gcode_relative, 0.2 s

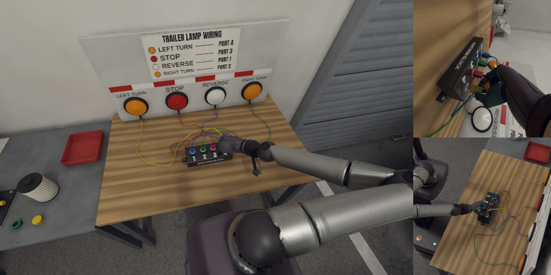R 488 -47 87, 82 -2 -57, 4 100 2, 4, tips 18 33 124, 19 59 125, 6 45 63, -10 43 56, -22 42 51. Base. Camera 15 136 759, 60 -13 -79, -21 -98 0

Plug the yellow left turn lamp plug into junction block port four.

G91 G1 X0.0 Y0.7 Z-3.6 A0.0 B0.0 C0.0 S0.0
